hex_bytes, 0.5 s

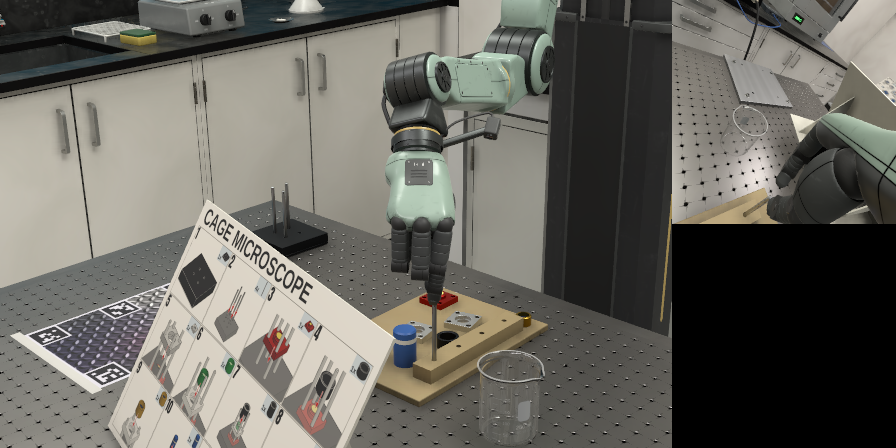R 103 524 1154, 0 100 -4, -8 -4 -100, 4, tips 19 39 149, 21 73 150, 8 52 89, -13 49 79. Camera 660, -1 36 93, 100 3 0

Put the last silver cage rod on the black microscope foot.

7FD7FF861800800800F62800800800800800800800800800800800800
